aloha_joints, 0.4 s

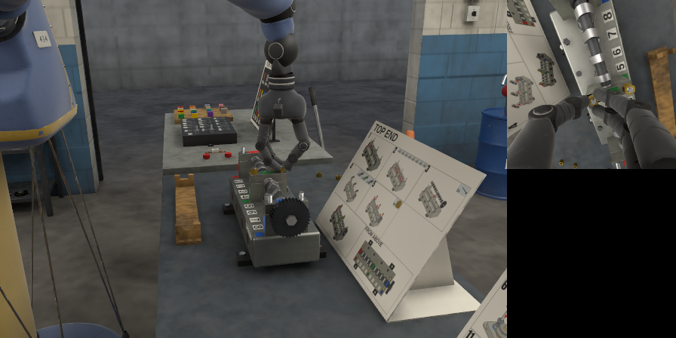R joints 111 44 -122 107 -69 8 -10, 744 -297 180, 1 0 -100, -94 33 -1, 3, tips 0 -14 176, 15 11 178, -15 12 178. Torso joints 744. Base. Camera 561 -1335 513, 10 94 -31, 99 -11 -2
[1.933, 0.774, -2.121, 1.874, -1.211, 0.144, -0.173, 0.02, 0.000, -0.014, 0.176, 0.015, 0.011, 0.178, -0.015, 0.012, 0.178, 0.744, 0.000, 0.000, 0.000]

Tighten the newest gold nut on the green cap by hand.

[1.885, 0.795, -2.049, 1.870, -1.267, 0.124, 0.596, 0.00, 0.000, -0.008, 0.174, 0.015, 0.009, 0.177, -0.015, 0.009, 0.177, 0.744, 0.000, 0.000, 0.000]
